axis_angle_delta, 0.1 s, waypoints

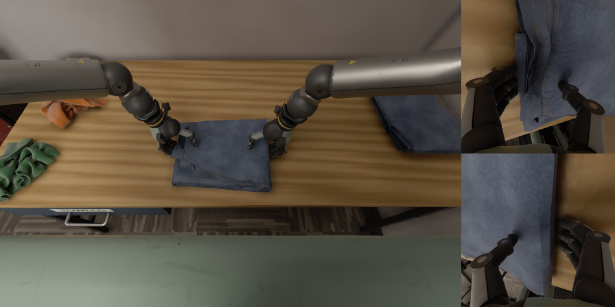R 492 -111 811, -1 32 -95, -1 -95 -31, 70, tips 0 -45 145, 23 42 147, 0 43 147, -23 43 147. L 504 170 811, 0 -32 -95, -1 -95 32, 69, tips 0 44 145, 23 -43 147, 0 -43 147, -23 -43 147. Base. Head 0 60. Camera 119 0 1429, 49 0 -87, 0 -100 0

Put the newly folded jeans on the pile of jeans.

right position: 0.0 0.3 -0.4; rotation: 0.56 -0.60 0.58 0.4; gripper: 5.9; thumb: 0.0 0.5 0.0; index: 0.0 -0.5 0.0; middle: 0.0 -0.5 0.0; ring: 0.0 -0.5 0.0
left position: -0.1 -0.4 -0.3; rotation: -0.06 -0.08 0.99 0.4; gripper: 5.9; thumb: 0.0 -0.5 0.0; index: 0.0 0.5 0.0; middle: 0.0 0.5 0.0; ring: 0.0 0.5 0.0
base: 0.0 0.0 0.0
head: -0.2 -0.3
